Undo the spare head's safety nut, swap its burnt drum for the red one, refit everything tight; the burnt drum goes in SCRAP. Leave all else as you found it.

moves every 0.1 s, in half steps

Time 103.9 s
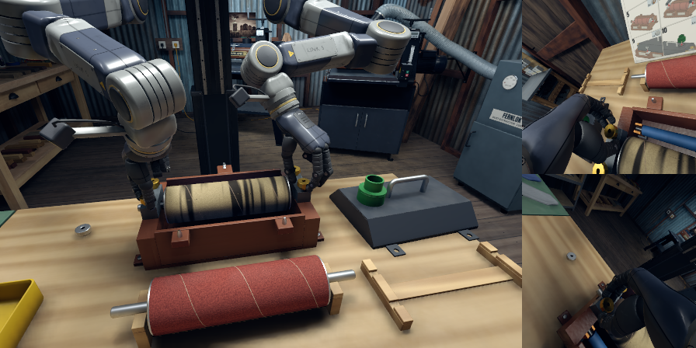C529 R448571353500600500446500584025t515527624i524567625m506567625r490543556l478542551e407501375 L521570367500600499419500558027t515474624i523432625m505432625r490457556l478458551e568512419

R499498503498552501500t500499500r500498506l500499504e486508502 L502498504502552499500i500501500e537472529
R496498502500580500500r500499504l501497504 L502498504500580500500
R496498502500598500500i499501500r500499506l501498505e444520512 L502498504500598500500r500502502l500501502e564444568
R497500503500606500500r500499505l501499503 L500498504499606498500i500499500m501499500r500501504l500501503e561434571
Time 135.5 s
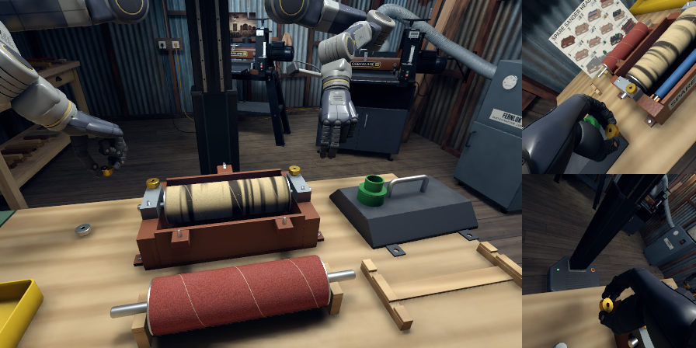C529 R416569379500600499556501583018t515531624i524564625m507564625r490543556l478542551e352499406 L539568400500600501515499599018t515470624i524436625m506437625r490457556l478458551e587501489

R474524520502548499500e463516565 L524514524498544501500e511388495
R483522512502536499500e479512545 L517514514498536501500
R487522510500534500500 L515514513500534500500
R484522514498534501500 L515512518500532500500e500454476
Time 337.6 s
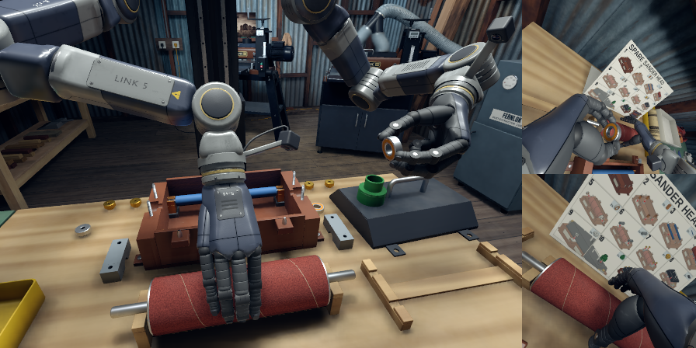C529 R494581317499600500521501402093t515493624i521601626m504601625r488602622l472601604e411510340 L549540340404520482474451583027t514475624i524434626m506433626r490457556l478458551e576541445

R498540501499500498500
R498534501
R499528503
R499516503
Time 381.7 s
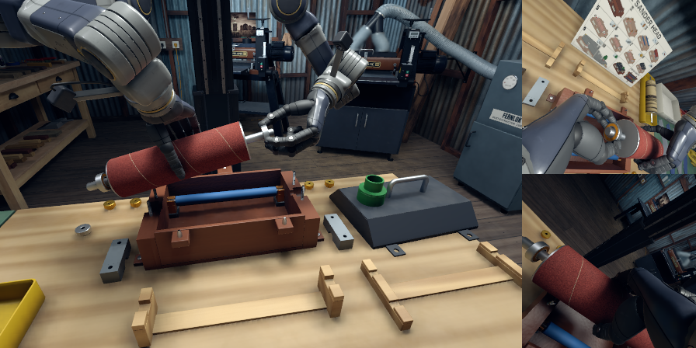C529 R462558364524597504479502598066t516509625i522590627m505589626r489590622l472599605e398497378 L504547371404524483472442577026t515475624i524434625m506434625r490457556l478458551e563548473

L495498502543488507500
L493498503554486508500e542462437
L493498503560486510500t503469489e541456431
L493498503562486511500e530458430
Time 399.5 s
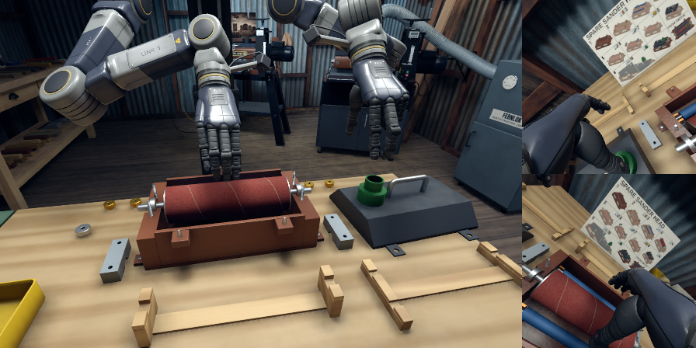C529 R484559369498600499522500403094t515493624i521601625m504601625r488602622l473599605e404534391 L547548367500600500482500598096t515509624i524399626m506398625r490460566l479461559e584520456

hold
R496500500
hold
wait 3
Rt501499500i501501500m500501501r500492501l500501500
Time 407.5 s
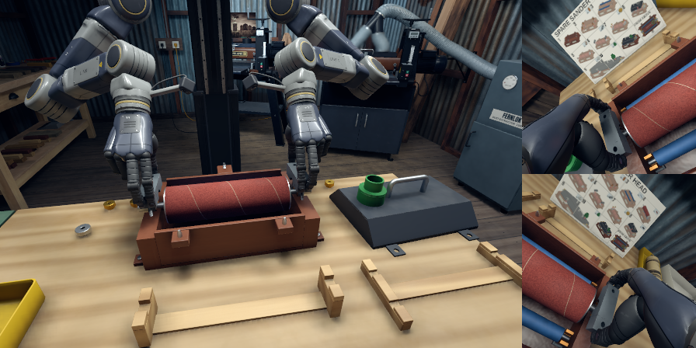C529 R446570361500600500518500402079t515500625i524593625m506594625r490543556l478541551e373542419 L520570375500600500482500598080t515498624i523402627m506405625r490457556l478458551e574535452

R499526503e498502505 L501524502e500502504
R499524503e498502505 L499524503
R499520503e501502506 L499520503
R499512503e502502504 L499512503
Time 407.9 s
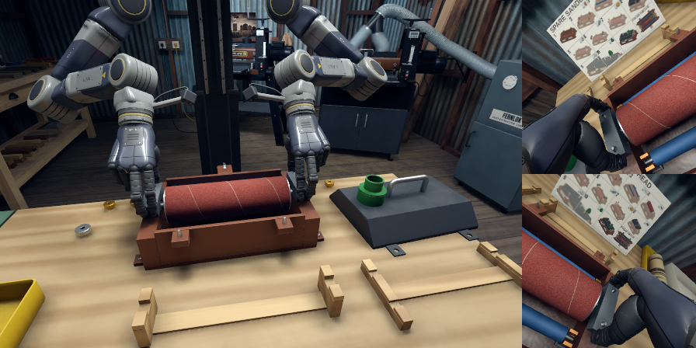C529 R446576361500600500518500402079t515500625i524593625m506594625r490543556l478541551e372543421 L520575375500600500482500598080t515498624i523402627m506405625r490457556l478458551e574536453

Re503502501
hold
hold
R501498502 L501498502
Rt502522501
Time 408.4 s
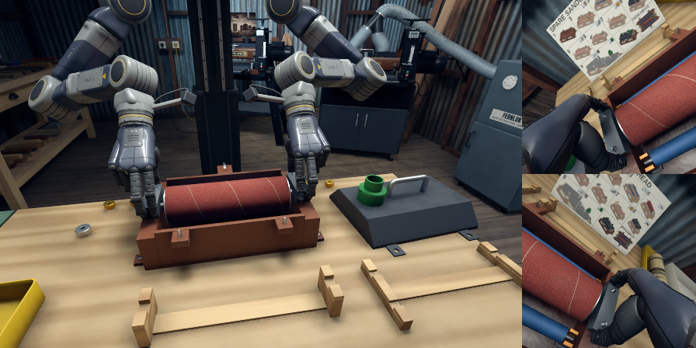C529 R446576361500600500518500402079t515500625i524593625m506594625r490543556l478541551e372543421 L520575375500600500482500598080t515498624i524402627m506404625r490457556l478458551e574536453

hold
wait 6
R499500503t501511501i500494501m500495500 L499500503t500489501i500503501m500508500
R499502503t499500500i500499500m500499500 L499502503t501500500i500501500m500501500
R499504503t500499500i500501500m500501500 L499504503t500501500i500499500m500499500
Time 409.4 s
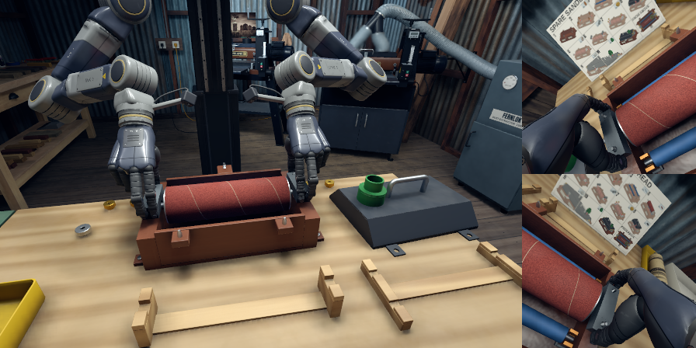C529 R446576361500600500518500402081t515498625i524594625m506594625r490543556l478541551e372543421 L520576375500600500482500598083t515500624i524401626m506404625r490457556l478458551e574536453

Rt500498500i500503500m500503500 Lt500502500i500498499m500497500
Rt500497500i500504500m500504500 Lt500503500m500496500
Rt500494500i500507500m500507500r500499502l500499501 Lt500509500i500497499m500494500r500501502l500501501
Rt500496500i500505500m500505500r500496503l500498505 Li500495499m500497500r500503503l501502505
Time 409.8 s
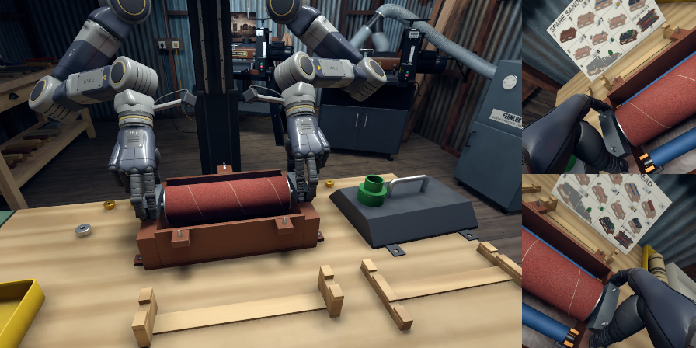C529 R446576361500600500518500402093t515493624i524601625m506600625r490542557l478541551e372543421 L520576375500600500482500598093t515507624i523399626m507398625r490458557l478459551e574536454

Rr500499505l500499504 Lt500504500i500494498r500502506l500501504
R501494502r500499504l500499503 L501496502i500494498r500501504l501502504
R501484502r500501505l501499504 L501484502i500498499r500500503l501501504
R499472503t500499500l501499504 L499472503r500500502l501501504
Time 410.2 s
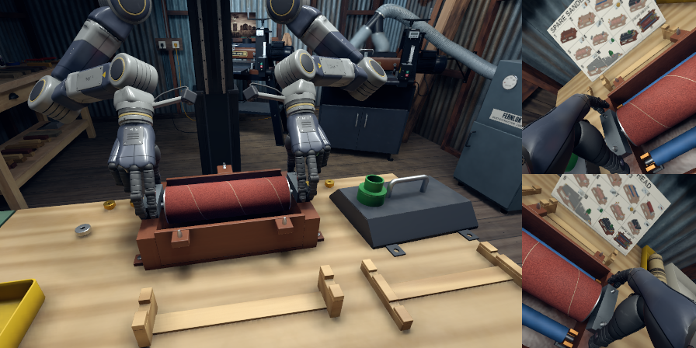C529 R446574361500600500518500402094t515493624i524602625m506602625r490541563l478539557e372543421 L520574375500600500482500598096t515509624i524394624m507398625r490460562l479461557e574536453

R498460501r500500503 L499460503i500503501r500500502
R499454503500494500500r500500502 L499452503499506498500i500504501r500500502
R497450503499486503500l500500501 L500450504500514500500r500500502
R493454510498480501500t500508500i500491500m500491500r500499502 L503456512500520500500t500492500i500511501m500509500r500500502
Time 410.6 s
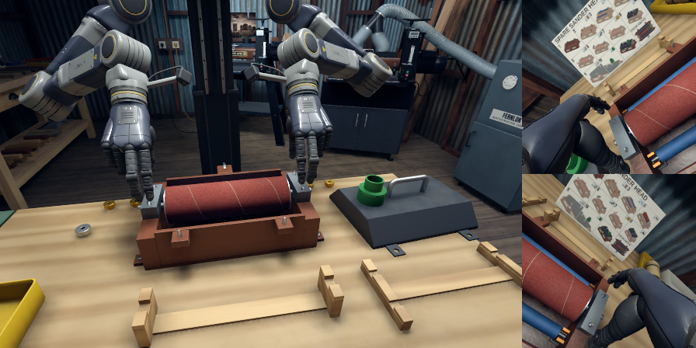C529 R446564361499600499525499403094t515492624i524602625m506602625r490541565l479539559e372540417 L520564376501600500489500599095t515508624i523398625m507399625r490460565l479461559e576533451

R486466517500474500500t500512500i500487500m500488500r500499501 L509466520500526500500t500488500i500513500m500512500e527470521
R474480529500468500500t500511500i500488500m500488500 L514480535500530500500t500489500i500512500m500512500e532470547
R464492542500464500500t500510500i500488500m500488500 L519492551500536500500t500490500i500511500m500512500
R458502552502458499500t500512500i500488500m500488500e441472573 L524502564500542500500t500488500i500512500m500512500
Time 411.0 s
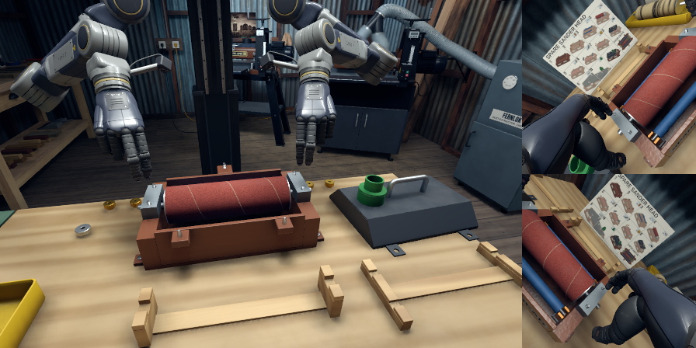C529 R440561368499600499548500412063t515507625i524585625m506585625r490540566l478539559e363536424 L523561384501600500514500599064t515494625i523415626m506415625r490460566l479461559e582526461

R451506557502450499500t500512500i500488500m500488500 L527506569500550500500t500488500i500512500m500512500
R450510555500446500500t500510500i500490500m500489500 L527510569500554500500t500490500i500510500m500511500
R457516550500446500500t500508500i500495500m500495500 L525516561500554500500t500492500i500505500m500505500
R462524543500446500500t500503500i500497500m500496500 L522522554502554499500t500498500i500503500m500504500
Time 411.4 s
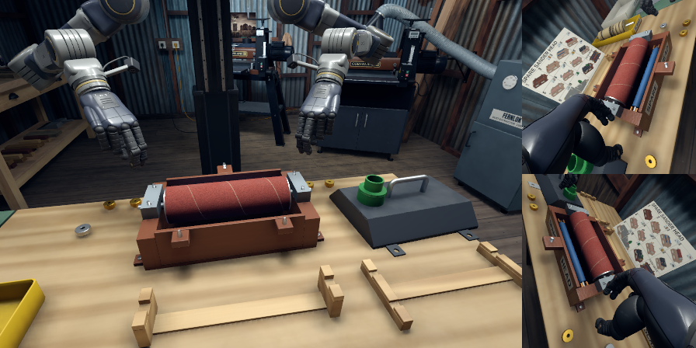C529 R430564380500600499579500438040t515519625i524574625m506574625r490540566l479539559e351527442 L529564399501600499551500586040t515481625i523426626m506426625r490460566l479461559e587516483

R465530535500444500500t500503500 L519530546502556499500t500497500
R470538531503444501500t500503499i500496499m500497499 L517540538501556502500t500498499i500503499m500503499
R476548529502444499500t500501500i500499500m500499500 L513548534501556502500t500490498i500506499m500505499r500499498l500499499
R482556523500446500500t500501500m500501500 L511554528500554500500t500499500i501500500m500499500r500500501l500500501
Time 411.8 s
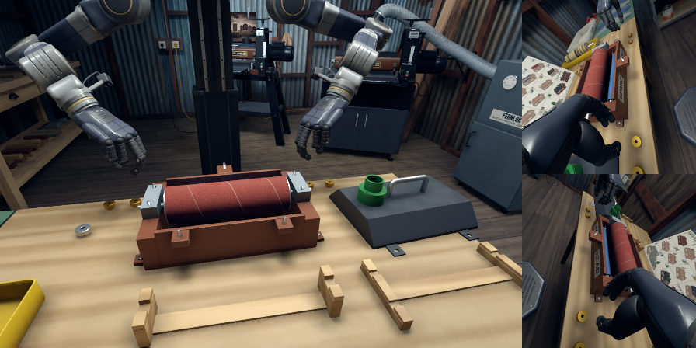C529 R424573386500600500597500476035t515521624i524571625m506571625r490540566l479539559e347521448 L533573407500600500582500557030t515476624i523431625m506431624r490460565l479461559e587511489

R488560517500450500500 L505560520500550500500i500498501m500498501r500500501l500500501
R493558510500458500500 L503560512500540500500
R498552505500470500500 L501552506500530500500
R500542504498480501500 L500540504500520500500
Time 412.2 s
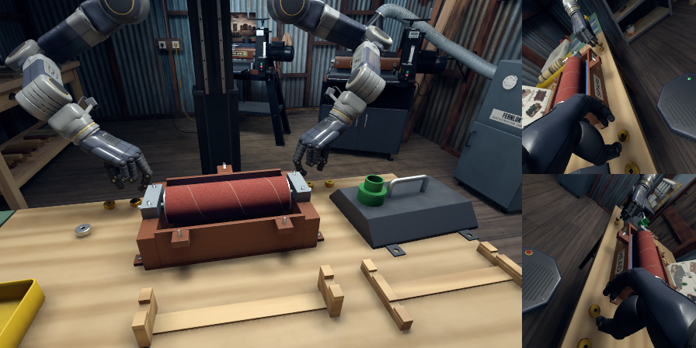C529 R423585388500600500600500504036t515522625i524572625m506573625r490540566l479539559e349524443 L533585409500600500594500533036t515479624i523428626m506428625r490460566l479461560e586516484

R497528503498488501500 L499528503499514498500
R499514503500494500500 L499514503
L501504502500502500500
R501500502 L501500502
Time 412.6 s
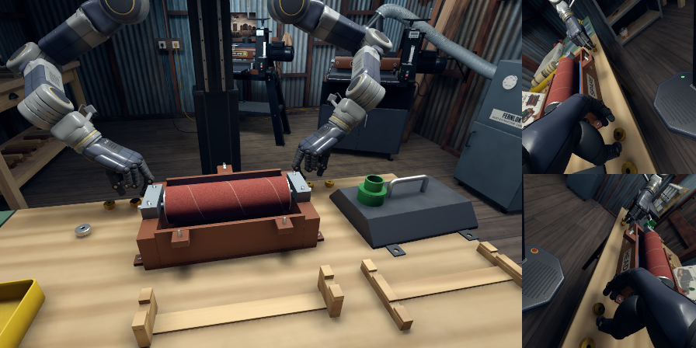C529 R422588388500600500600500508036t515522625i524572625m506573625r490540566l479539559e350526442 L533588409500600500596500528036t515479624i523428626m506428625r490460566l479461560e586518482

hold
hold
R498514501 L498514501
R496528502500498500500t500505500i500496500m500496500 L498530501t500495500i500505500m500505500
R496532502i500495500 L500534500t500494500i500506500
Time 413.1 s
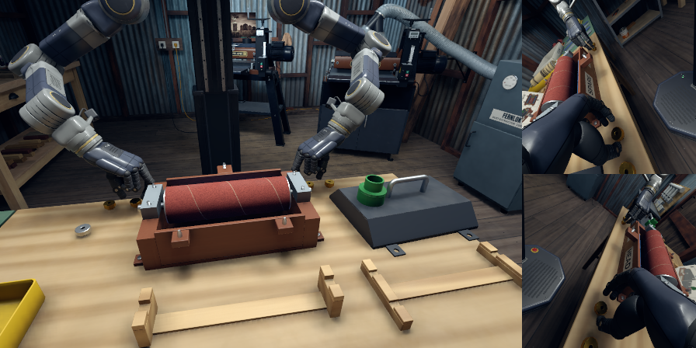C529 R422592388500600500600500508034t515523625i524571625m506572625r490540566l479539559e351527442 L533592409500600500596500529034t515478624i523429626m506429626r490460566l479461560e585520482

R498530501t500505500i500495500m500496500 L499530503i500506500m500506500
R500518500t500505500i500495500m500496500 L499518503t500495500i500506500m500506500
R501504502t500505500i500495500m500496500 L499506503t500496500i500506500m500506500
Rt500505500i500495500m500496500 Lt500496500i500507500m500506500
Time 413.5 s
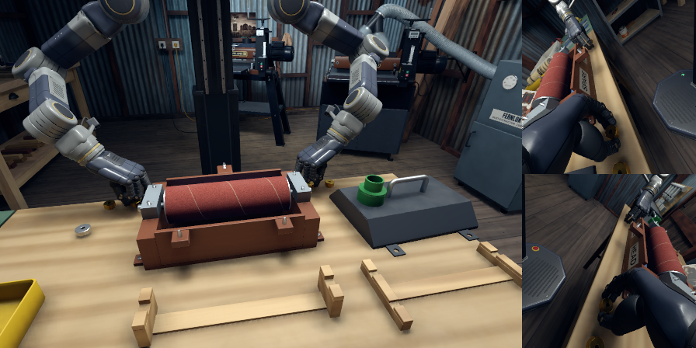C529 R422596388500600500600500509022t515529625i524565626m506566625r490540566l479539559e352529442 L533596409500600500596500528021t515472625i524436626m506436626r490460566l479461560e584523482

Rt500499500i500499500m500495500 Lt500496499i500503499m500502499
Rm500495500 Lt501489497i499504498m500503498r500500498l500499498
Rt500508498i499496499m500498499 Lt501482494i499506497m499506496r500500497l501500497
Rt501516496i499493498m500498498r500500497l501501498 Lt501482494i499508497m499507496l501500497
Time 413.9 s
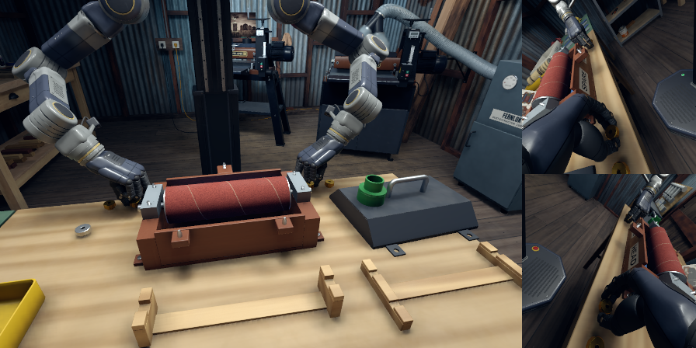C529 R422596388500600500600500509020t515528625i524563626m506563625r490540566l479539559e352529442 L533596409500600500596500529019t515471624i524437626m506437625r490460564l479461558e584523482

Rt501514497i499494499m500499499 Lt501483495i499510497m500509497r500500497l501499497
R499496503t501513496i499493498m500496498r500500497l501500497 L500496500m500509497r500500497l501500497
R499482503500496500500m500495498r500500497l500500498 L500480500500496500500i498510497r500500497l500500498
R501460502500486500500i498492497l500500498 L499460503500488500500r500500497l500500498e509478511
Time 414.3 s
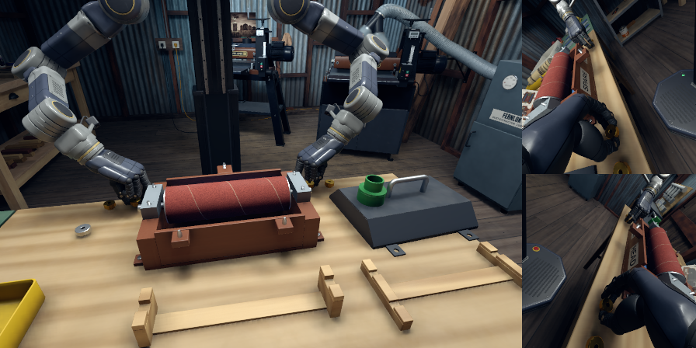C529 R422594388500600500600500510018t515531624i524563626m506565625r490540562l479539556e352528442 L533594408500600500595500530018t515470624i524438625m506437625r490460561l479461555e584522482

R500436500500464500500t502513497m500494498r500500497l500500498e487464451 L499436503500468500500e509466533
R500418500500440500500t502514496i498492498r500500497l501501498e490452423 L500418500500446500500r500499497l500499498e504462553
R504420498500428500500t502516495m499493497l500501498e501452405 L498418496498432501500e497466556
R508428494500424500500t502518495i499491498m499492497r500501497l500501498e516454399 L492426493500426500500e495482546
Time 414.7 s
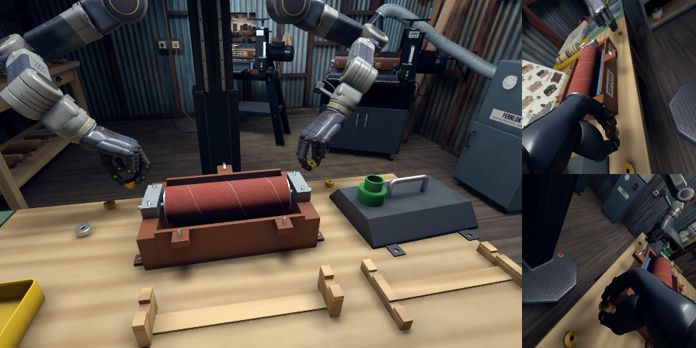C529 R422579387500600500588500548018t515531624i524563626m506565625r491540559l479540554e350519427 L533579408500600499579500562018t515470624i524438625m506437625r491459558l479460553e585514492

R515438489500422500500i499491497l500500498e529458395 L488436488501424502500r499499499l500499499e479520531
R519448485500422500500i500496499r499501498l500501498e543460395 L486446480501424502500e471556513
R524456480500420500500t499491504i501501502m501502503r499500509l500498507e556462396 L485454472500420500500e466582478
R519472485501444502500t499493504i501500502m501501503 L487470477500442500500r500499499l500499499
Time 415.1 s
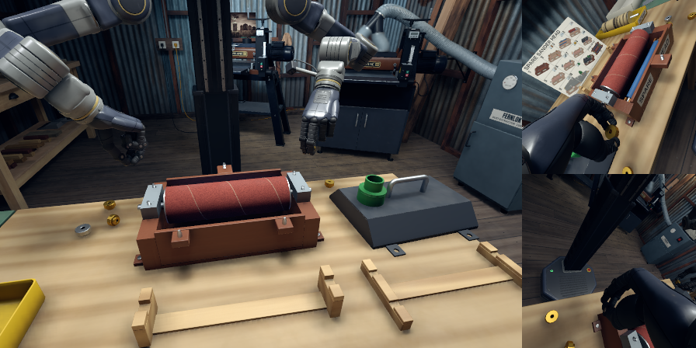C529 R426566384500600499545501589000t516544621i523556624m506558623r490540559l479540553e359510405 L530566404500600500532500595018t515470624i524438625m506437625r490459557l478459552e579524494

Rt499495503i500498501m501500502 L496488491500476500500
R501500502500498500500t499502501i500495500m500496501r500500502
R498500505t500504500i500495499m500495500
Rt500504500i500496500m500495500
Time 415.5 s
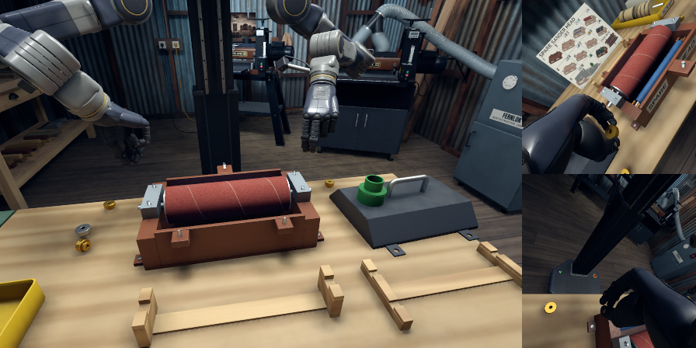C529 R428565383500600500536500593000t515541624i524552626m506555626r490540566l478539559e361509401 L529565402500600500522500598018t515470624i524438625m506437625r490458556l478458551e578528492

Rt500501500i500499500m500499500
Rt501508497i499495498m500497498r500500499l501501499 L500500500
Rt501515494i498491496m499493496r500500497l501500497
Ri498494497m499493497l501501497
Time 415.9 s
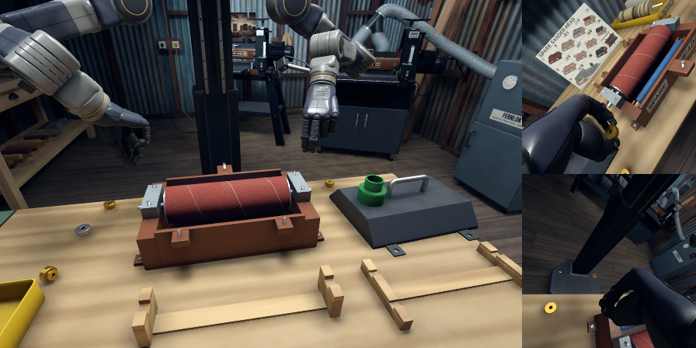C529 R428565383500600500536500593000t514543624i523548625m506552624r490540565l479539558e361509401 L529565402500600500522500598018t515470624i524438625m506437625r490458556l478458551e578528492

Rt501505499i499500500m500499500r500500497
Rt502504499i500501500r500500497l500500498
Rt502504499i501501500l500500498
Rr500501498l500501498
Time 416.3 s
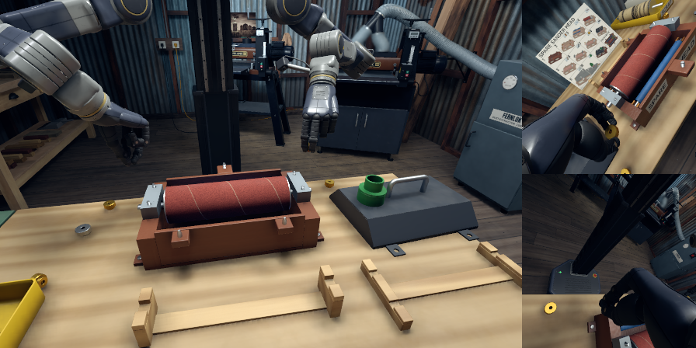C529 R428565383500600500536500593000t514542624i523548625m506552625r490540561l479539555e361509402 L529565402500600500522500598018t515470624i524438625m506437625r490458556l478458551e578528492

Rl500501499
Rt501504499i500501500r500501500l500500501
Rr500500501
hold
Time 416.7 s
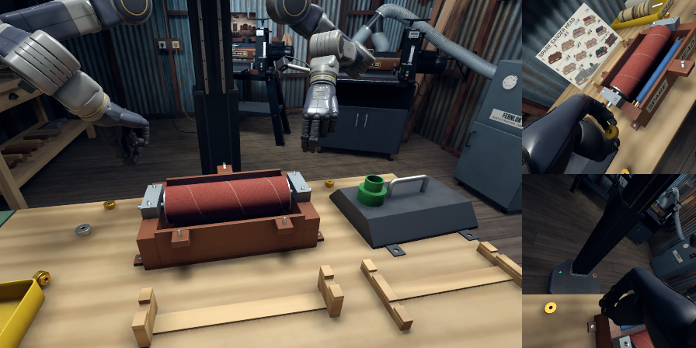C529 R428565383500600500536500593000t514542625i524548625m506552625r490541561l478540555e361509402 L529565402500600500522500598018t515470624i524438625m506437625r490458556l478458551e578528492

Rr500500501
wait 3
Rt500504498
Ri501502500
hold
R498498501
R491500491500504500500t500497500i502510502m500506501r500500501l501500501
R481500478500512500500t500480502i503523503m501520502r500500502l500500502
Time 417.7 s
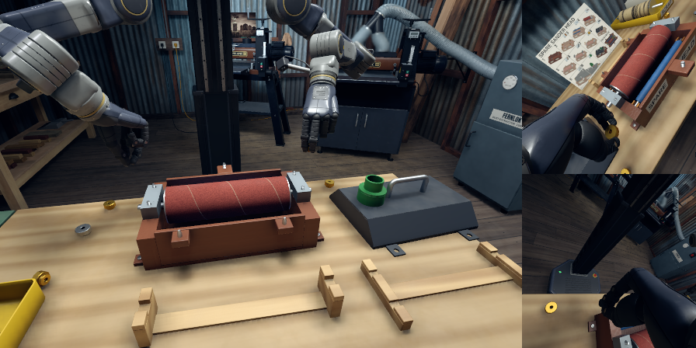C529 R427565382500600500538500593000t514541624i524549625m506553625r490541562l479540556e361509402 L529565402500600500522500598018t515470624i524438625m506437625r490458556l478458551e578528492

R468500462500524500500t500469501i502533501m501528501r500499503l501499503
R455502444500534500500t501472500i500528500m500525500r500499503
R451504426500548500500i499519498r500500502l500500502e490496511
R453506409498562501500i498508498m499506499l500500501e494500507
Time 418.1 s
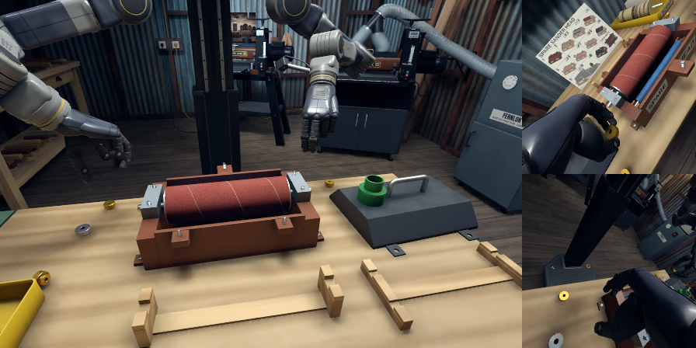C529 R418566369500600500560500580056t514511625i525582627m507583626r490540565l479539559e359509404 L529565402500600500522500598018t515470624i524438625m506437625r490458556l478458551e578528492

R464510400498570501500r500500501e502504499
R476514399498572501500e509506491
R485514395498572501500i500500499e517506484
R491516397497572499500e520508480
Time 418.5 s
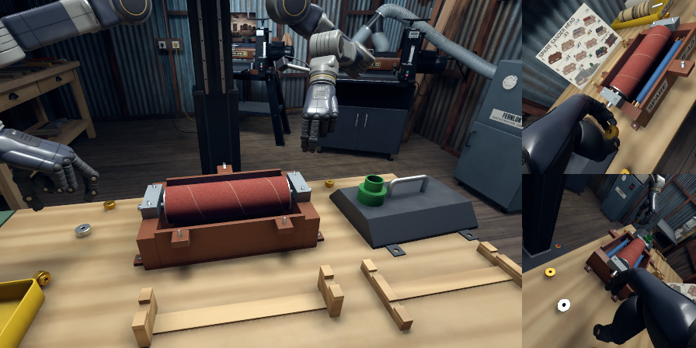C529 R412569346500600501593500537061t514509624i524584626m506584625r490540566l479539559e361510403 L529565402500600500522500598018t515470624i524438625m506437625r490458556l478458551e578528492

R495520410497564499500
R496526427498556501500
R498542452498548501500
R501554473498540501500
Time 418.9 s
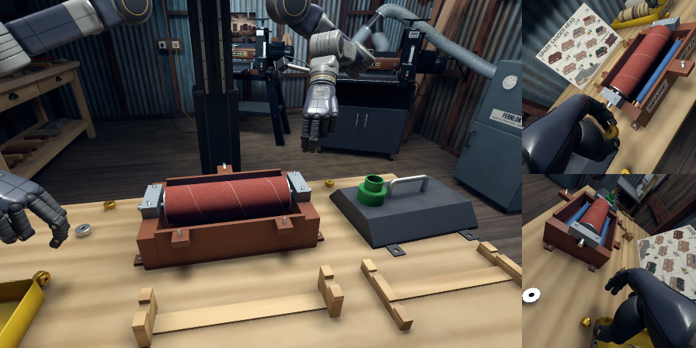C529 R411576330500600501600500494061t514509624i524584625m506584625r490540566l479539559e364514401 L529565402500600500522500598018t515470624i524438625m506437625r490458556l478458551e578528492

R502550490498528501500e502522510
R502536499498516501500
R502518504
R502506504498502501500
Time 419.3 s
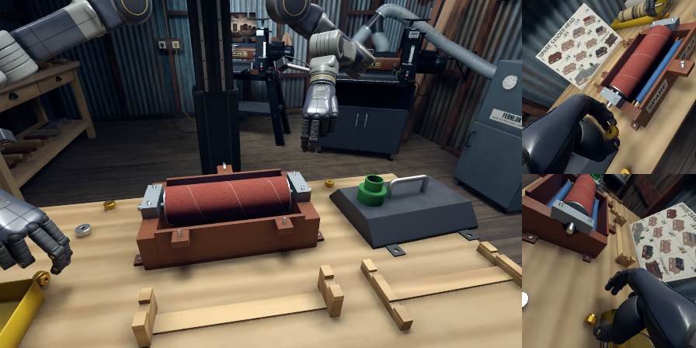C529 R411584328500600501598500479061t514509624i524584625m506584625r490540566l479539559e365517402 L529565402500600500522500598018t515470624i524438625m506437625r490458556l478458551e578528492

hold
R501498502 Lt502483495m500508497r500499500
R501500502
R501512502
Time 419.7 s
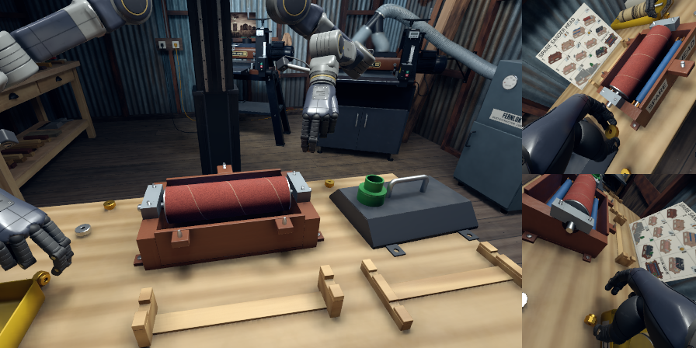C529 R411585328499600500598501479061t514509624i524584625m506584625r490540566l479539559e364518403 L529565402500600500522500598018t516470624i524438625m506437625r490457556l478458551e578528492

R501526502499498498500
R502534504
R502532504
R505524502
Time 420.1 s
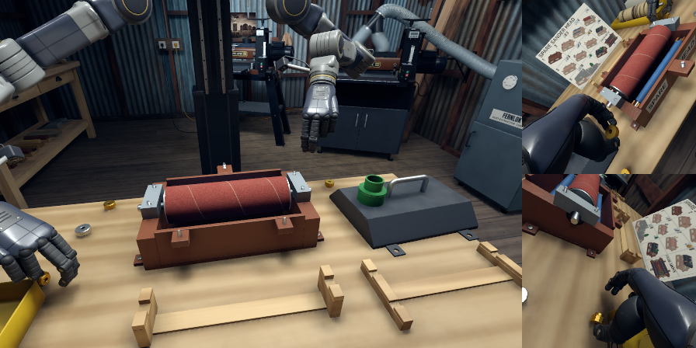C529 R411592328500600500598500480061t514509624i524584625m506584625r490540566l479539559e367521403 L529565402500600500522500598018t516470624i524438625m506437625r490457556l478458551e578528492

R509514500500500500500
R511502500
R513496499
R514494498
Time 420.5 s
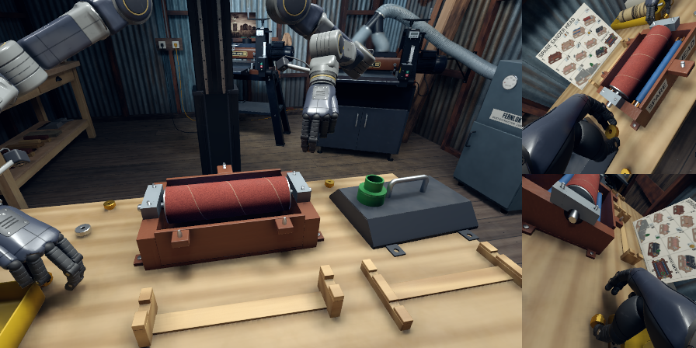C529 R414593328500600500598500480061t514509624i524584625m506584625r490540566l479539559e369522402 L529565402500600500522500598018t516470624i524438625m506437625r490457556l478458551e578528492

R515496500
R515498500
R517498499
R517498499e508494488
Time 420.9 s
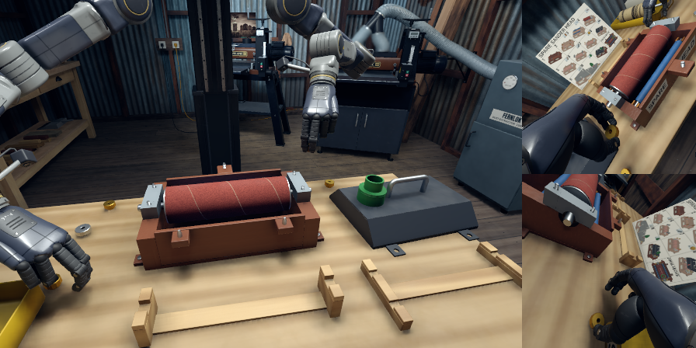C529 R417592327500600500598500480061t514509624i524584625m506584625r490540566l479539559e370522400 L529565402500600500522500598018t516470624i524438625m506437625r490457556l478458551e578528492

R515498500
R504488500
R495480502500498500500i500496500m500497500
R476480506500490500500i500488500m500488500
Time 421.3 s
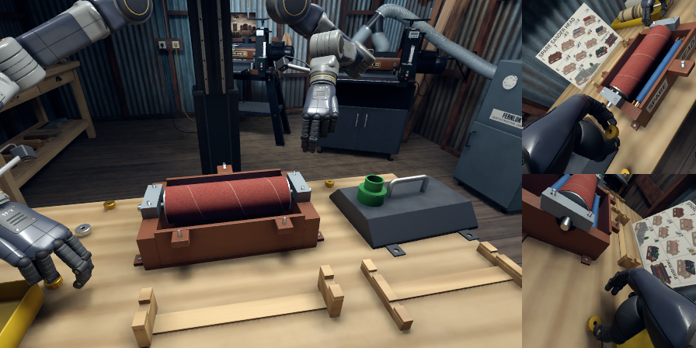C529 R418590327500600500598500482059t514509624i524582625m506583625r490540566l479539559e370521400 L529565402500600500522500598018t516470624i524438625m506437625r490457556l478458551e578528492

R465486509500482500500t501504500i500498500m500498500
R464490507500482500500t501502500i500498500m500499500
R470494507500486500500t500510500i500496500m500495500
R483496506500492500500t500510500i500495500m500495500
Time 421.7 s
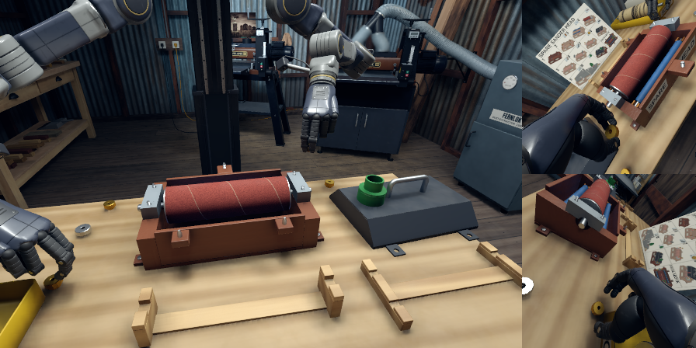C529 R410588328500600500600500493046t515515625i524575625m506576625r490540566l479539559e369519399 L529565402500600500522500598018t516470624i524438625m506437625r490457556l478458551e578528492

Rt500505500i500495500m500495500
R499498503t500504500m500498500
Rt500504499i499497499m500497499r500500499
R501500502t500502500i500499500m500499500r499500500
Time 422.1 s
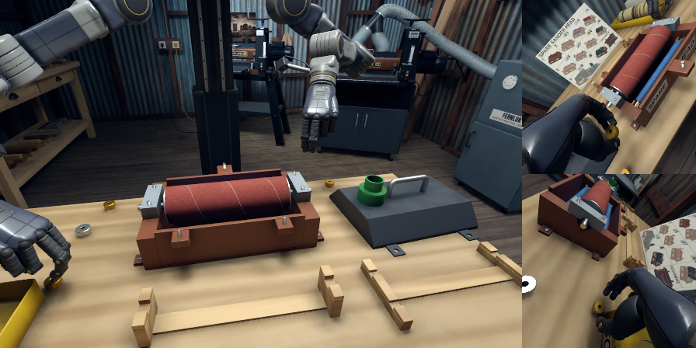C529 R410588328500600500600500494035t515521624i523571625m506572625r490540566l479539559e369519399 L529565402500600500522500598018t516470624i524438625m506437625r490457556l478458551e578528492

R501514502t500504500i500498500m500498500r500500499
R503530503500498500500t500501500r500500501
R503534503t500504500i500496500m500496500
R503530503t500504500i500496500m500496500
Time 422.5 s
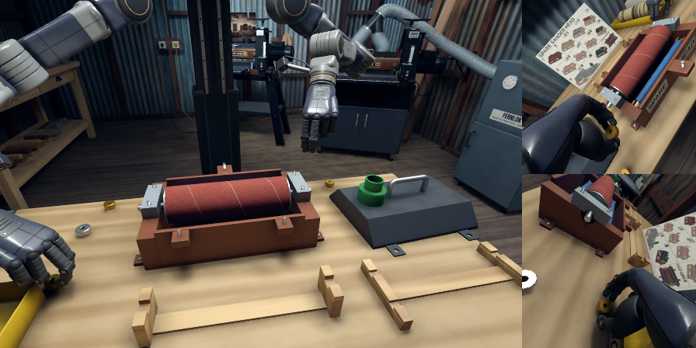C529 R411594328500600500600500495030t515524624i524569625m506569625r490540566l479539559e372521398 L529565402500600500522500598018t516470624i524438625m506437625r490457556l478458551e578528492

R501518502t500504500i500496500m500495500
R499506503t500504500i500496500m500495500
Rt500504500i500496500m500495500
Rt500504500i500496500m500495500
